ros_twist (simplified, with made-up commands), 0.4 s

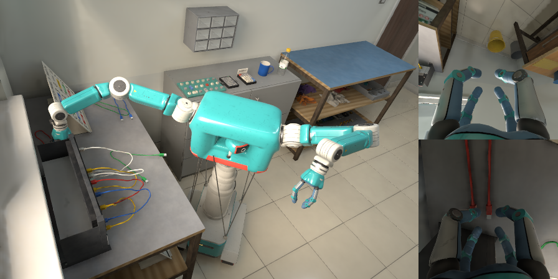R 319 -789 63, 4 -3 -100, -27 96 -4, 39, tips 0 -26 123, 26 0 123, 0 26 123, -26 0 123. L 481 294 324, 53 -21 -82, -31 86 -42, 36, tips 0 24 123, 25 0 123, 0 -25 123, -25 0 123. Base. Camera 1240 7 1164, -75 -8 -66, -23 96 14

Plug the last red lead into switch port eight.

right_twist: {linear: {x: 0.004, y: 0.002, z: -0.050}, angular: {x: 0.01, y: -0.02, z: 0.02}}
right_gripper: {position: 0.039}
right_thumb: {thumb_x: 0.000, thumb_y: 0.000, thumb_z: 0.000}
right_index: {index_x: 0.000, index_y: 0.000, index_z: 0.000}
right_middle: {middle_x: 0.000, middle_y: 0.000, middle_z: 0.000}
right_ring: {ring_x: 0.000, ring_y: 0.000, ring_z: 0.000}
left_twist: {linear: {x: 0.000, y: 0.000, z: 0.000}, angular: {x: 0.00, y: 0.00, z: 0.00}}
left_gripper: {position: 0.036}
left_thumb: {thumb_x: 0.000, thumb_y: 0.000, thumb_z: 0.000}
left_index: {index_x: 0.000, index_y: 0.000, index_z: 0.000}
left_middle: {middle_x: 0.000, middle_y: 0.000, middle_z: 0.000}
left_ring: {ring_x: 0.000, ring_y: 0.000, ring_z: 0.000}
cmd_vel: {linear: {x: 0.000, y: 0.000}, angular: {z: 0.000}}
